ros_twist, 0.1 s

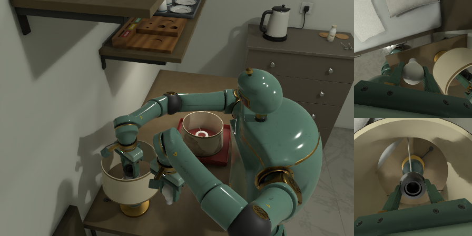R 567 11 227, 0 0 -100, 68 -73 0, 55. L 427 204 325, 0 0 -100, 72 -69 0, 43. Base. Camera 450 787 1083, -6 -78 -62, -100 6 1

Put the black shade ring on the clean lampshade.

right_twist: {linear: {x: 0.001, y: -0.003, z: 0.001}, angular: {x: 0.00, y: 0.01, z: 0.52}}
right_gripper: {position: 0.070}
left_twist: {linear: {x: 0.000, y: 0.000, z: 0.000}, angular: {x: 0.00, y: 0.00, z: 0.00}}
left_gripper: {position: 0.036}
cmd_vel: {linear: {x: 0.000, y: 0.000}, angular: {z: 0.00}}
